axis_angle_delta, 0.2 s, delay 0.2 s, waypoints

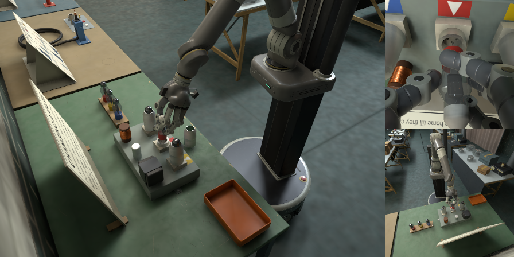R 668 171 157, 45 8 -89, -19 98 -1, 30, tips 0 -22 174, 30 -3 173, 0 32 179, -30 4 177. Base. Camera 875 964 880, -28 -68 -67, -93 37 1

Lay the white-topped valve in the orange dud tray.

position: 0.0 0.0 2.0; gripper: 1.6; thumb: 0.0 1.6 -0.6; index: 0.0 0.3 0.1; middle: 0.0 -2.0 -0.6; ring: 0.0 -0.5 -0.2
base: 0.0 0.0 0.0
